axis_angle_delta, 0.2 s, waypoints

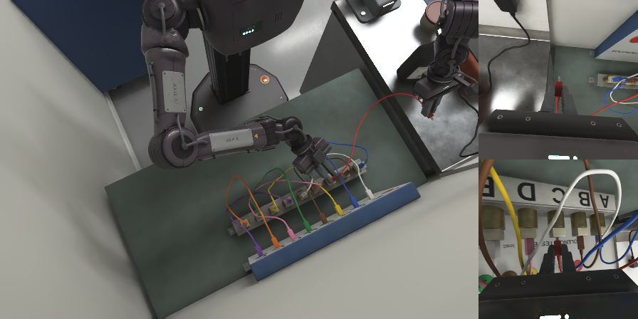R 555 41 114, 84 34 -42, -38 93 0, 12. L 512 344 231, 43 1 -90, 0 -100 0, 12. Base. Camera 587 -283 1143, -19 9 -98, 44 90 0

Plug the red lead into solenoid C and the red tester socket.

right position: 0.0 0.0 -0.4; rotation: -0.54 0.78 0.33 0.6; gripper: 0.0
left position: 0.1 0.0 0.0; rotation: -0.31 0.95 -0.01 0.1; gripper: 0.0
base: 0.0 0.0 0.0
